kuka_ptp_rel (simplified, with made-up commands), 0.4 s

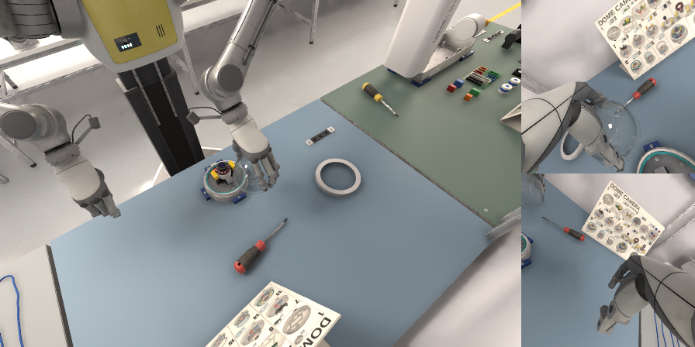R joints 98 82 -113 127 -133 48 -94, 515 -298 144, 0 0 -100, 100 0 0, 23, tips 15 23 122, 17 78 124, 7 47 80, -11 43 71. L joints 107 35 -111 94 -114 55 -79, 646 32 150, 1 0 -100, -99 -10 -1, 103, tips 9 9 133, 25 -109 136, 7 -111 136, -10 -106 132. Torso joints 783. Base. Camera 1004 -171 705, -49 32 -81, 59 81 -4

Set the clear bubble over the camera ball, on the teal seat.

R: PTP_REL {A1 0.00, A2 -0.07, A3 0.03, A4 0.02, A5 -0.02, A6 0.08, A7 0.07}
L: PTP_REL {A1 2.71, A2 -4.58, A3 1.51, A4 10.29, A5 -2.20, A6 8.09, A7 14.86}
L: GRIP(88.2)
L: SET_thumb({thumb_x -0.1, thumb_y 1.0, thumb_z -0.1})
